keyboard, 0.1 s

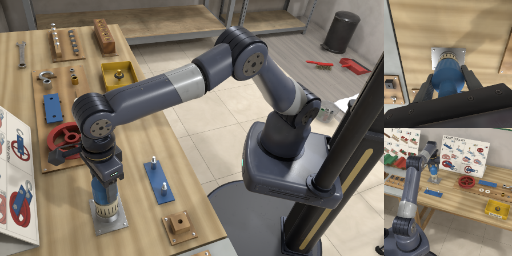R -142 632 459, 0 100 0, -66 0 75, 57. Base. Camera 1543, 7 67 74, 99 -10 0

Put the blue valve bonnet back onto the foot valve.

> q3 z15
